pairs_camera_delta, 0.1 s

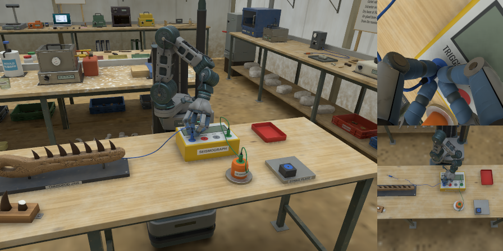R 24 35 1246, -26 96 -3, 90 26 36, 9, tips 0 -19 155, 8 0 153, 0 9 153, -19 0 155. Base. Camera 695, 1 -90 -44

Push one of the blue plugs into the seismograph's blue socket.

position x=+0 y=+14 z=+7 rotation rx=+0.6 ry=-0.2 rz=-0.2 grip=-9 thumb thumb_x=+0 thumb_y=+27 thumb_z=-19 index index_x=-34 index_y=+0 index_z=-31 middle middle_x=+0 middle_y=-34 middle_z=-31 ring ring_x=+40 ring_y=+0 ring_z=-32 | base forward=+0 left=+0 turn_left=+0.0
